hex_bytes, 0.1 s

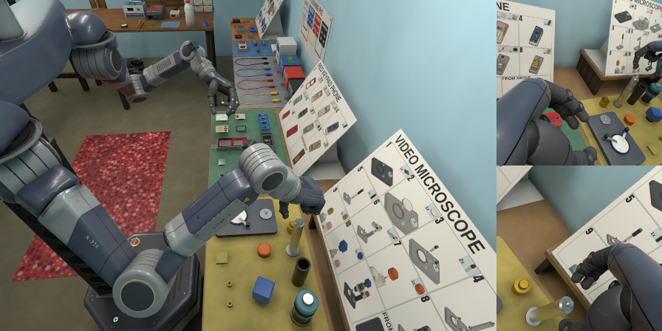R 121 540 388, -1 100 0, 90 0 44, 46, tips 15 16 125, 23 77 126, 6 77 125, -10 40 66, -21 39 59. L -82 491 735, -5 58 -82, -100 0 6, 30, tips 15 -24 124, 24 -69 126, 6 -69 125, -10 -40 66, -22 -39 60. Base. Camera 739, 0 71 71, 100 -1 0

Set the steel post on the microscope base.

7DD81E80D8077FC7D7859800800800800800800800800800800800800800800800800800800800800800AFE800800800800800800800800800800800800800800800800800800
